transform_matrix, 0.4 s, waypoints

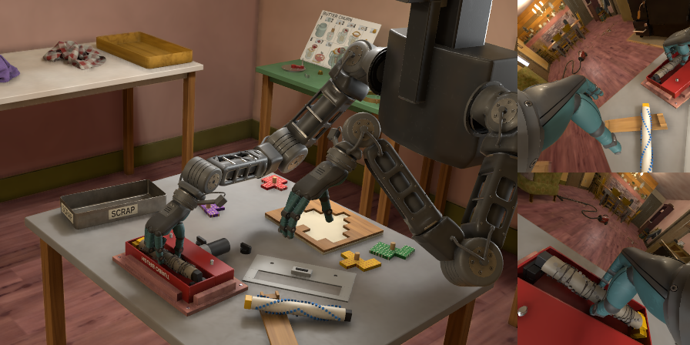R 661 -190 62, 12 2 -99, 98 18 12, 29, tips 15 3 124, 17 51 125, 6 44 75, -10 40 66. L 479 119 262, 0 0 -100, -100 0 0, 96, tips 15 12 123, 21 -106 124, 4 -106 125, -13 -107 122. Base. Camera 1324 1178 947, -51 -76 -39, -84 54 6
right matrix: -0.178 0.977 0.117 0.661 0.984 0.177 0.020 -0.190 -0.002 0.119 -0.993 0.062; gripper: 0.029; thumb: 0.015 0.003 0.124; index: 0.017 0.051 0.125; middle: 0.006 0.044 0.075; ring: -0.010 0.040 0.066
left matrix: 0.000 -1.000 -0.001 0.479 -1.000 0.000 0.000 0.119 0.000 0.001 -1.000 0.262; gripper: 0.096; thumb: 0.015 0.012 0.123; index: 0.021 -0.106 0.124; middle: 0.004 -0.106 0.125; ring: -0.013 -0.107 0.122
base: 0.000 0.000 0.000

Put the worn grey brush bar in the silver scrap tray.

right matrix: -0.177 0.977 0.117 0.661 0.984 0.176 0.020 -0.190 -0.002 0.119 -0.993 0.115; gripper: 0.014; thumb: 0.014 0.010 0.124; index: 0.017 0.044 0.123; middle: 0.006 0.043 0.075
left matrix: 0.000 -1.000 0.000 0.479 -1.000 0.000 0.000 0.119 0.000 0.000 -1.000 0.262
